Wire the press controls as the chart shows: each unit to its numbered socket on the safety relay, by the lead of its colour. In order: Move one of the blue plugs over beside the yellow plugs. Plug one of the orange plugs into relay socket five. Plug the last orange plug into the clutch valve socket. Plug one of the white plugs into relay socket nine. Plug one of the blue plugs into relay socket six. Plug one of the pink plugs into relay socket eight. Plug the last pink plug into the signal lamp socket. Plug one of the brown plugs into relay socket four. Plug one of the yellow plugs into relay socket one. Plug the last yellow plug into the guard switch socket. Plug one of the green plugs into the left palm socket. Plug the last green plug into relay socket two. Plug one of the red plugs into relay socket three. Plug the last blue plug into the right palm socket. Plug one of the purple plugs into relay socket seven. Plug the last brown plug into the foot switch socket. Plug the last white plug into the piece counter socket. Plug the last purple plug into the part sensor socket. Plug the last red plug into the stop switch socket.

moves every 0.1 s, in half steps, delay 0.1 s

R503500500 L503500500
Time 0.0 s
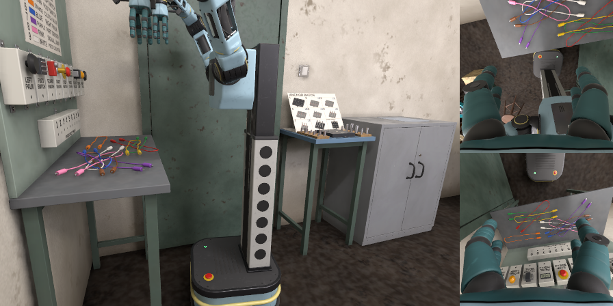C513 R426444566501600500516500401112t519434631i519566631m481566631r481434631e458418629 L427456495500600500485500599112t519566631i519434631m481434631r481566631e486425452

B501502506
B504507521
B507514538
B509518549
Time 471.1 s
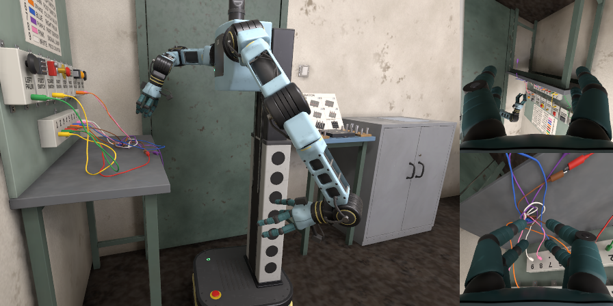C513 R408524547458591504491500400027t519478631i519521631m481521631r481479631e434457620 L537591438424539552448513415112t519566631i519434631m481434631r481566631e539506421

Re507556507
Re510564507
Re512568504
Re515568504
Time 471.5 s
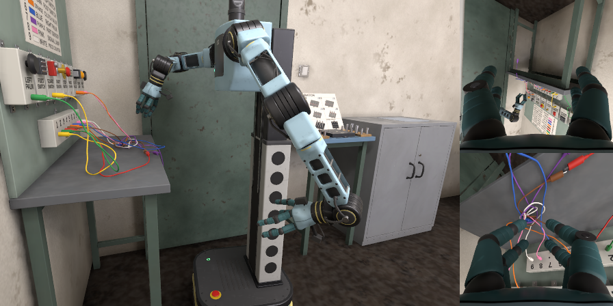C513 R408524547458591504491500400027t519478631i519521631m481521631r481479631e435465621 L537591438424539552448513415112t519566631i519434631m481434631r481566631e538506421

Re516568498
Re513552498
hold
hold
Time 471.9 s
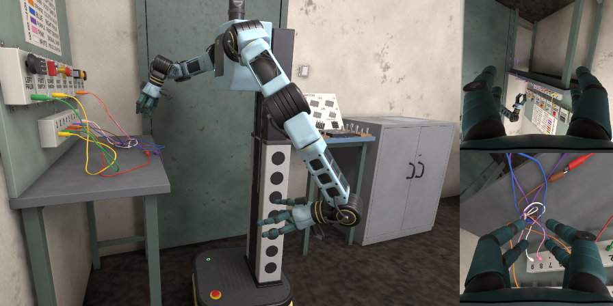C513 R408524547458591504491500400027t519478631i519521631m481521631r481479631e437477621 L537591438424539552448513415112t519566631i519434631m481434631r481566631e539506421

hold
hold
R461512508500484497500t500502500i500497500m500496499r500504499
R421524517501468492500t500510497i500485495m500484495r500516494
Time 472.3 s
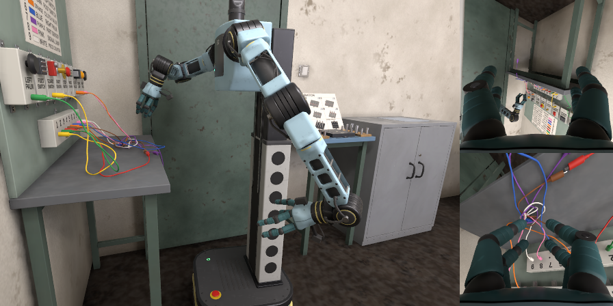C513 R408524547458591504492500400027t519478631i519521631m481521631r481479631e438478621 L537591438424539552448513415112t519566631i519434631m481434631r481566631e539506421

R392530525502458489500t500504499i500494499m500493498r500508498
R386532526501454487500t500512496i500482493m500482493r500518493
R388536525501452487500t500497502i500506503m500507503r500493503
R394540523500454490500t500496502i500507503m500508503r500491503
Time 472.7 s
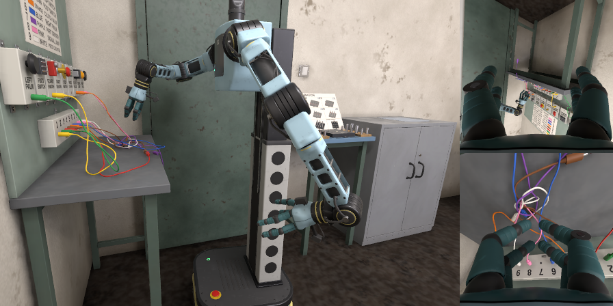C513 R390530550466594495517501401005t519488628i519509627m481508627r481493627e439476624 L537591438424539552448513415112t519566631i519434631m481434631r481566631e539506421

R415540518501468494500
R436538513499482498500
R454538511
R463540509498496501500
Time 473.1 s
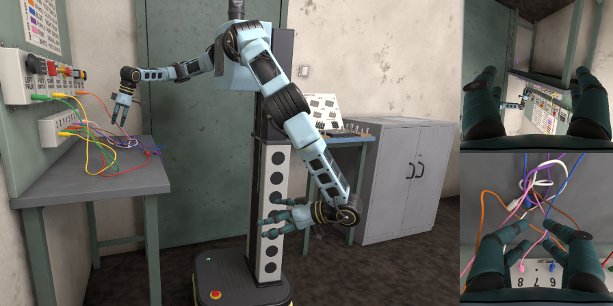C513 R375537553472595490534500406020t519482631i519518631m481517631r481482631e437478620 L537591438424539552448513415112t519566631i519434631m481434631r481566631e539506421

R465542510500496503500
R468542510
R480530507
hold
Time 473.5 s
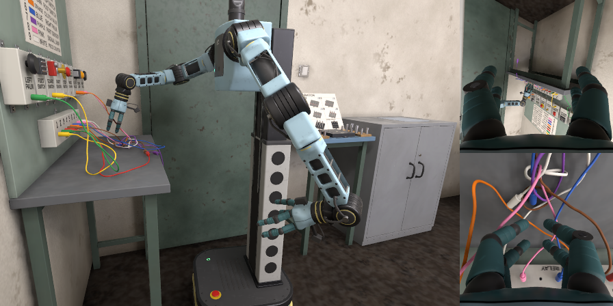C513 R369545554472595489536500407020t519482631i519518631m481518631r481482631e436480617 L537591438424539552448513415112t519566631i519434631m481434631r481566631e539506421

hold
R501500502
R501500502500498500500
hold
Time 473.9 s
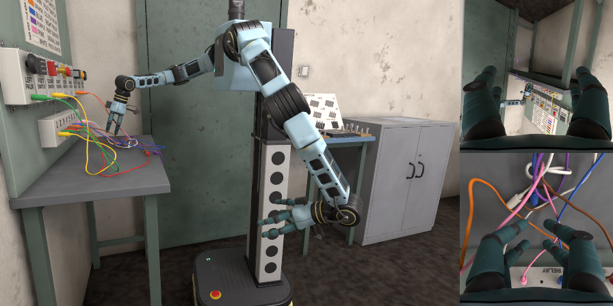C513 R369546555471595489536500407020t519482631i519518631m481518631r481482631e435481617 L537591438424539552448513415112t519566631i519434631m481434631r481566631e539506421

hold
R501498502
R501500502
R502512503498502501500
R501524504500504503500
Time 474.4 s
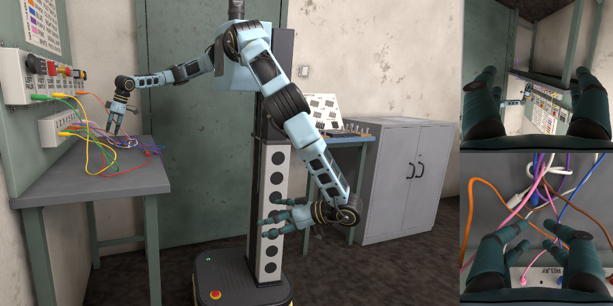C513 R368546555471595489537500407020t519482631i519518631m481518631r481482631e435481616 L537591438424539552448513415112t519566631i519434631m481434631r481566631e539506421

R502534506500506503500
R502536506
R503534505500504503500
R505530504
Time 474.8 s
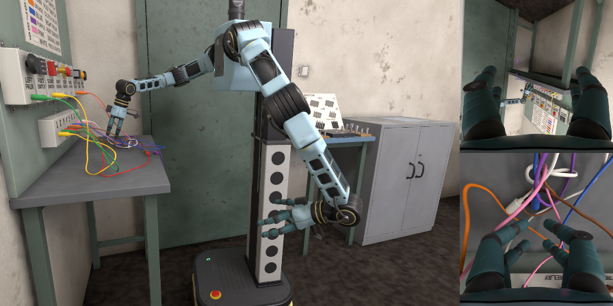C513 R368551555470595489535500406021t519482631i519518631m481518631r481482631e436483616 L537591438424539552448513415112t519566631i519434631m481434631r481566631e539506421

R507528503498502504500
R508526504
R509522506
R511518505498500501500
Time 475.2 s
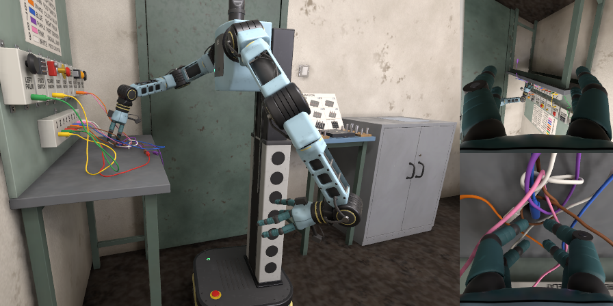C513 R369556556468594489534501406021t519481631i519518631m481518631r481482631e437485616 L537591438424539552448513415112t519566631i519434631m481434631r481566631e539506421

R513516505
R513514505
hold
R507504503
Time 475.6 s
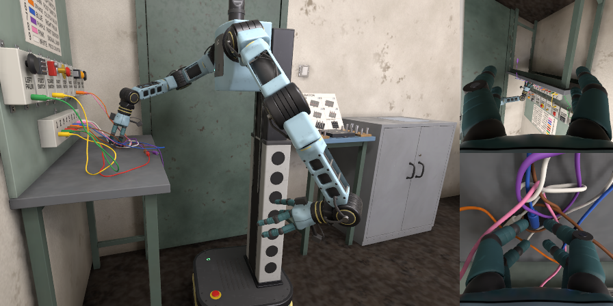C513 R371560556468594489534500406021t519481631i519518631m481518631r481482631e438486617 L537591438424539552448513415112t519566631i519434631m481434631r481566631e539506421

Rt499501500m500501500e498494501
Ri500501500
hold
hold
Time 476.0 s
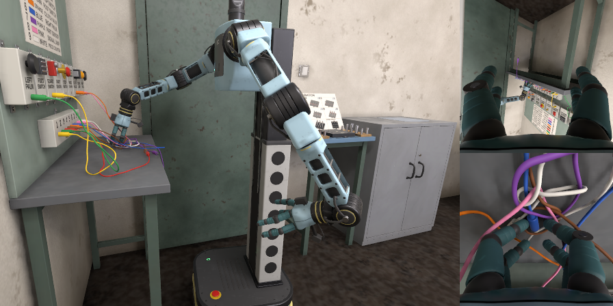C513 R371560556468594489534500406021t518481631i519518631m481518631r481482631e438486617 L537591438424539552448513415112t519566631i519434631m481434631r481566631e539506421

hold
Rt501500500
hold
hold
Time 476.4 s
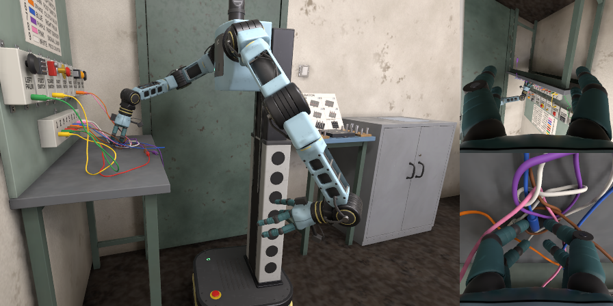C513 R371560557468594489534500406021t518482631i519518631m481518631r481482631e438485617 L537591438424539552448513415112t519566631i519434631m481434631r481566631e539506421

hold
hold
Ri500501500m500501501
hold
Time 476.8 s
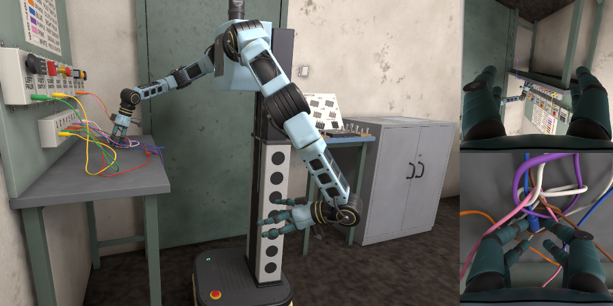C513 R371560557468594489534500406021t519482631i519518631m481518631r481482631e438485617 L537591438424539552448513415112t519566631i519434631m481434631r481566631e539506421

hold
hold
hold
hold
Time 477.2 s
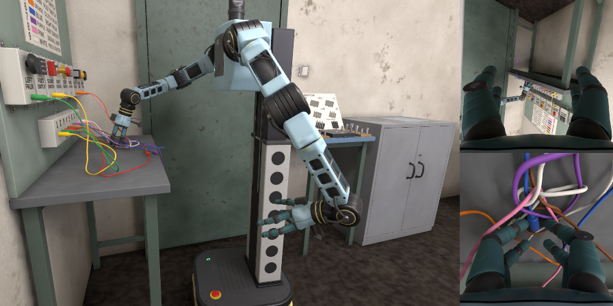C513 R371560557468594489534500406021t519482631i519519631m481519632r481482631e438485617 L537591438424539552448513415112t519566631i519434631m481434631r481566631e539506421

hold
Rm500500499
hold
hold
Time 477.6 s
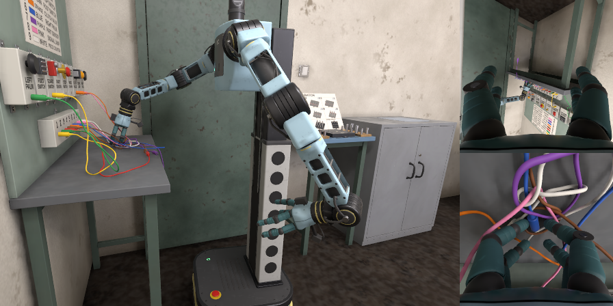C513 R371560557468594489534500406021t519482631i519519631m481519632r481482631e438485617 L537591438424539552448513415112t519566631i519434631m481434631r481566631e539506421

hold
hold
hold
Rt499500500
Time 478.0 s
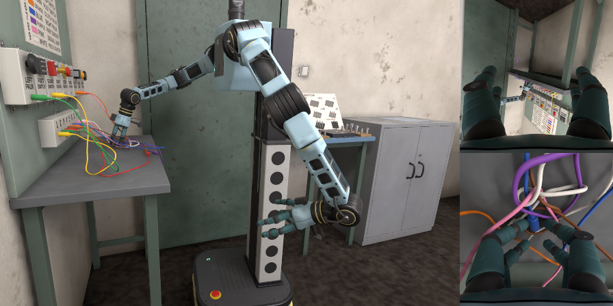C513 R371560557468594489534500406021t519482631i519519631m481519631r481482631e438485617 L537591438424539552448513415112t519566631i519434631m481434631r481566631e539506421

hold
hold
hold
R506500505496494508500
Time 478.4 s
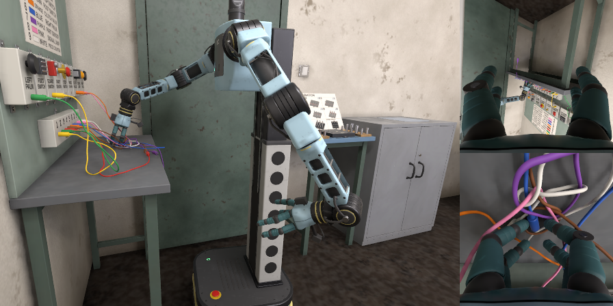C513 R371560557468594489534500406021t518482631i519519631m481519631r481482631e438485617 L537591438424539552448513415112t519566631i519434631m481434631r481566631e539506421

R509500509495490513500t501500500
R509500509495490513500
hold
hold
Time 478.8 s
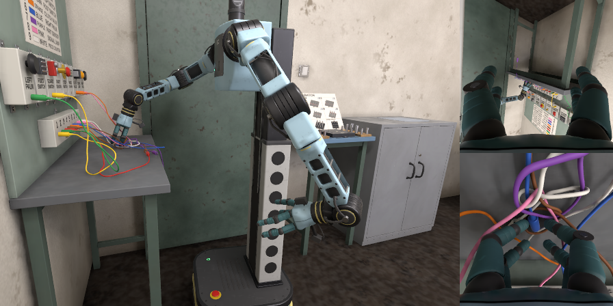C513 R372560557463592486538500407021t518482631i519519631m481519631r481482631e440485620 L537591438424539552448513415112t519566631i519434631m481434631r481566631e539506421

hold
hold
hold
hold
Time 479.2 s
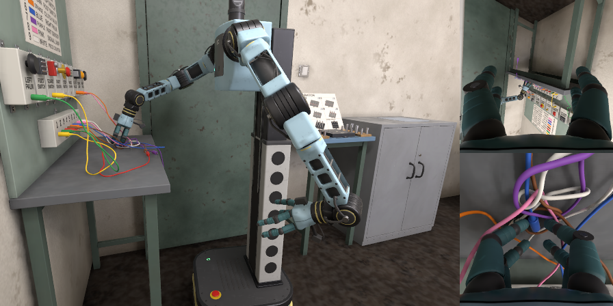C513 R372560557463591485539500408021t519482631i519519631m481519631r481482631e440485621 L537591438424539552448513415112t519566631i519434631m481434631r481566631e539506421

hold
hold
hold
hold
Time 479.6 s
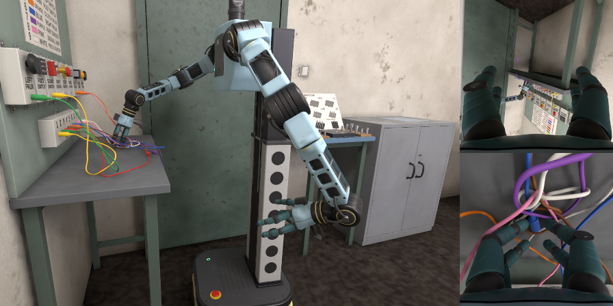C513 R372560558463591485538500408021t519482631i519519631m481519631r481482631e440485621 L537591438424539552448513415112t519566631i519434631m481434631r481566631e539506421

hold
hold
hold
Rt500499500
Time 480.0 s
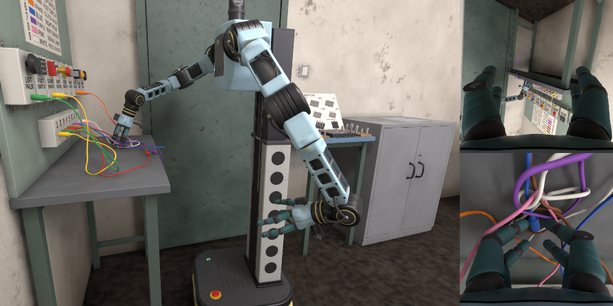C513 R372560558463591485538500408021t519482631i519519631m481519631r481482631e440485621 L537591438424539552448513415112t519566631i519434631m481434631r481566631e539506421

hold
hold
hold
Rt499500501i500501501
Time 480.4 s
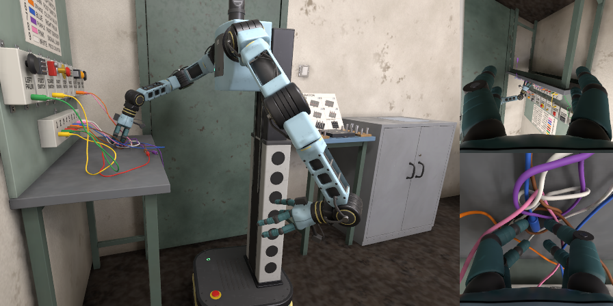C513 R372560557463591485538500408021t519481631i519519631m481519631r481482631e440485621 L537591438424539552448513415112t519566631i519434631m481434631r481566631e539506421

hold
hold
hold
hold
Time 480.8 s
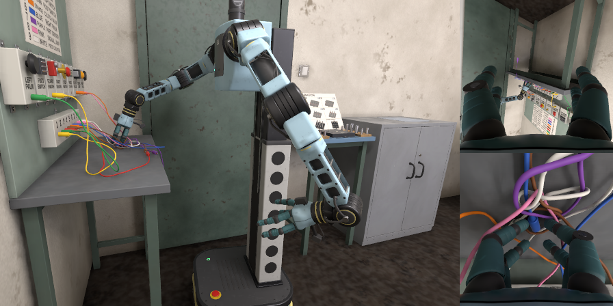C513 R372560558463591485538500408022t518481632i519519632m481519631r481482631e440485621 L537591438424539552448513415112t519566631i519434631m481434631r481566631e539506421

hold
hold
Rt501499499i500500499
hold
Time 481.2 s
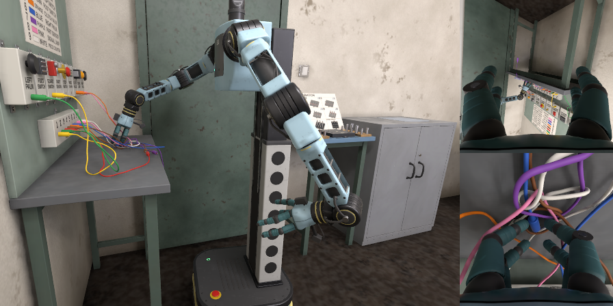C513 R372560558463591485538500408022t518481632i519519632m481519631r481482631e440485621 L537591438424539552448513415112t519566631i519434631m481434631r481566631e539506421

hold
hold
hold
Rt500502499i500497499m500497499r500503499
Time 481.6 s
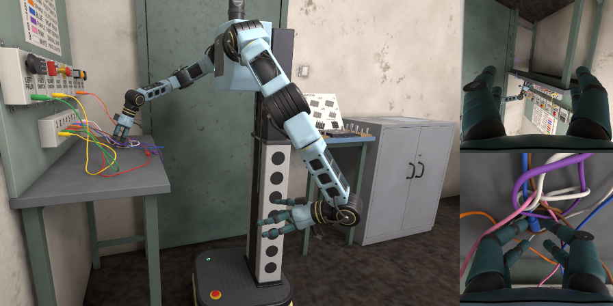C513 R372560557463591485538500408022t519481631i519518631m481519631r481482631e440485621 L537591438424539552448513415112t519566631i519434631m481434631r481566631e539506421

Rt500505499i500492498m500492498r500509498
Rt500509497i500487495m500487495r500514495
Ri500488496m500488496
Rt500505499i500494498m500494498r500506498
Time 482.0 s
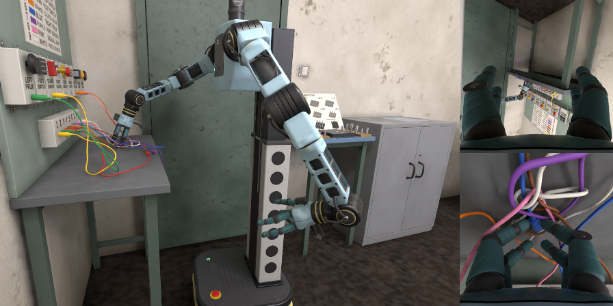C513 R372560558463591485538500408012t519485630i519512629m481513629r481488629e440485621 L537591438424539552448513415112t519566631i519434631m481434631r481566631e539506421

Rt500501501i500500501m500501501r500499501
R501502502i500500501m500501501r500499501
R500502503t500501500m500500501r500500501
R500504503t500502499i500498500r500501500
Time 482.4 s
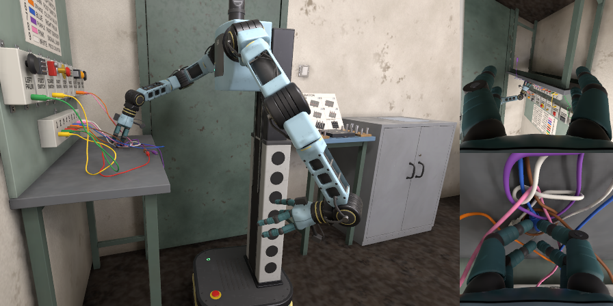C513 R372560558462591485538500408005t519488630i519508628m481508628r481492628e440485621 L537591438424539552448513415112t519566631i519434631m481434631r481566631e539506421

R500502503500498500500m500498500r500502500
R500502503500496500500t500502500
hold
R500502503500496500500
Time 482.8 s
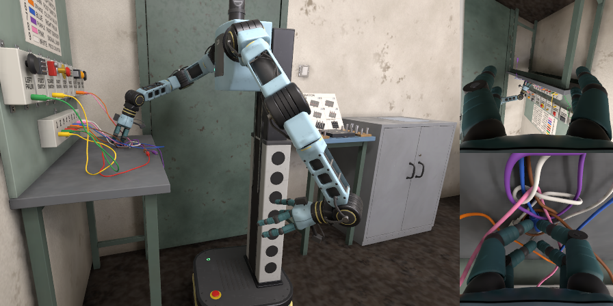C513 R372560558463592484540500408004t519488629i519508628m481508628r481493628e440485621 L537591438424539552448513415112t519566631i519434631m481434631r481566631e539506421

Rt500502500i500498500m500498500r500502500
R501502502498496501500i500497500
Rt500503500
R500492500t500503499m500497499r500503499
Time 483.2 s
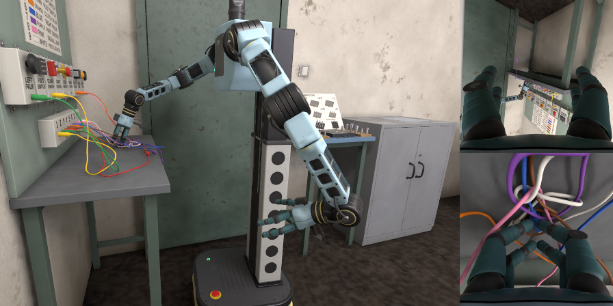C513 R372560558463592484541500409003t519489630i519508629m481508629r481493629e440485621 L537591438424539552448513415112t519566631i519434631m481434631r481566631e539506421

R498478501500500500500i500496499
R494462499500504500500t500504499
R493452500500508500500m500496499r500503499
R489444498500514500500t500503499i500496498m500495498r500505498
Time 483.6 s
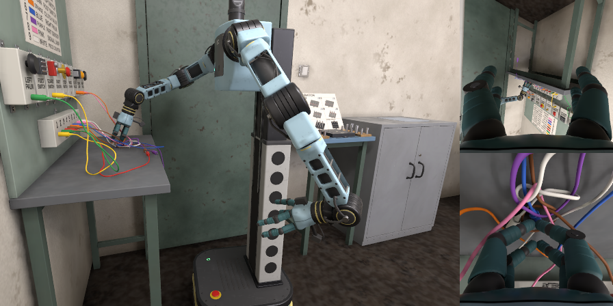C513 R371557558463591483541500409000t519491629i519506629m481507629r481494629e440484622 L537591438424539552448513415112t519566631i519434631m481434631r481566631e539506421

R486436498500518500500t500498501i500505502m500503502r500496502
R484432499500522500500t500502499i500496499m500496498r500505498
R484434499500522500500t500507497i500488495m500488494r500512494
R489452498500516500500t500509496i500485493m500485493r500515493
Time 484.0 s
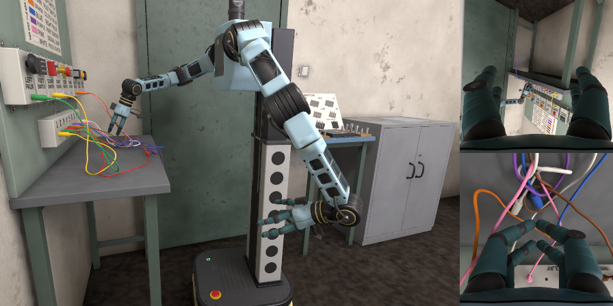C513 R369546557462591487532500405000t519491630i519507629m481508630r481493630e439481621 L537591438424539552448513415112t519566631i519434631m481434631r481566631e539506421

R494474499t500497502i500505502m500504502r500495502
Ri500507503
Rm500505502
Rm500503501
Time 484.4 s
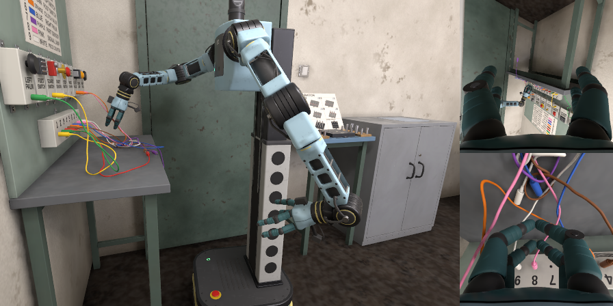C513 R367540557461592490525500403000t519491631i519507630m481508630r481492630e438480621 L537591438424539552448513415112t519566631i519434631m481434631r481566631e539506421

Ri500501500m500501500
hold
hold
R503516498500482500500t500495500i500505500m500505500r500495500
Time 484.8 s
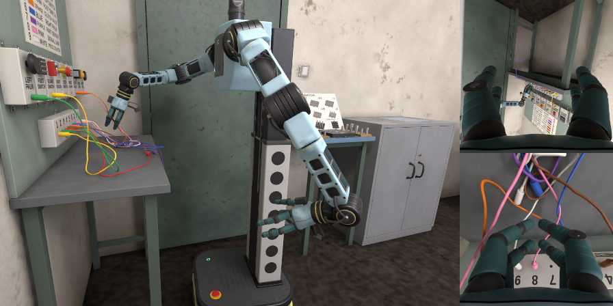C513 R367540557461591490525500403005t519490631i519510631m481510631r481490631e438480621 L537591438424539552448513415112t519566631i519434631m481434631r481566631e539506421

R507534495500466497500t500492500i500508500m500508500r500492500
R508546494500454497500t500493500
R508548494502452496500
R508546494502454499500
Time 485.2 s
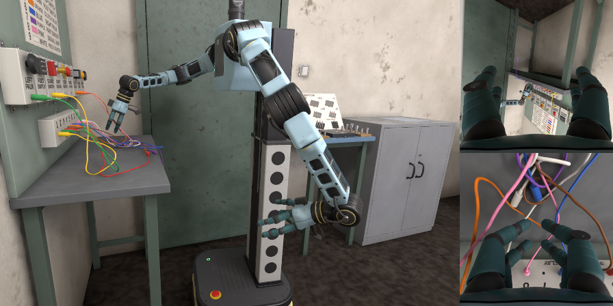C513 R368545556464592484541500409017t519483631i519516631m481516631r481484631e438481621 L537591438424539552448513415112t519566631i519434631m481434631r481566631e539506421

R508542494500462500500
R508536497500476500500
R507528503498490501500
R508524504
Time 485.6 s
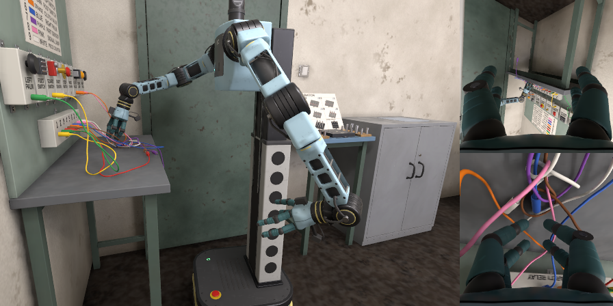C513 R369554555470592477562500422020t519482631i519518631m481518631r481482631e439483620 L537591438424539552448513415112t519566631i519434631m481434631r481566631e539506421

R507522507497500502500
R509520506
R509518506498500504500m500500501
R510518507498500504500
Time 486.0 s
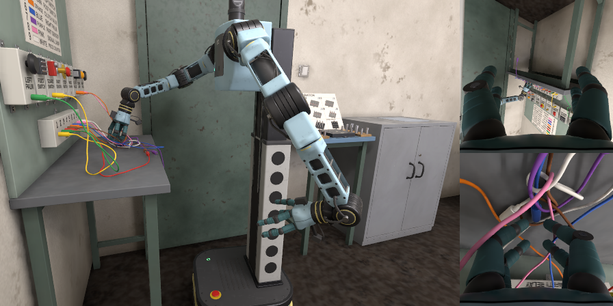C513 R370557556469592475562500422020t519482631i519518631m481518631r481482631e440484620 L537591438424539552448513415112t519566631i519434631m481434631r481566631e539506421

R510516507498500504500
R510514507496500505500
R510512507496500505500
R509510506
